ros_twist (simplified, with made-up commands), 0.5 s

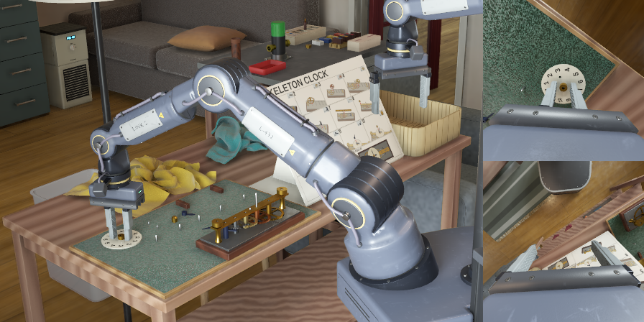R 443 -42 1048, 0 0 -100, 0 100 0, 110. L 465 617 826, 0 0 -100, 55 83 0, 26. Base. Camera -1151 777 1632, 89 -25 -37, -28 -96 -4

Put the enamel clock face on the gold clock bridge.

right_twist: {linear: {x: 0.000, y: 0.000, z: 0.000}, angular: {x: 0.00, y: 0.00, z: 0.00}}
right_gripper: {position: 0.110}
left_twist: {linear: {x: 0.001, y: 0.000, z: 0.000}, angular: {x: 0.00, y: 0.00, z: 0.00}}
left_gripper: {position: 0.002}
cmd_vel: {linear: {x: 0.000, y: 0.000}, angular: {z: 0.000}}
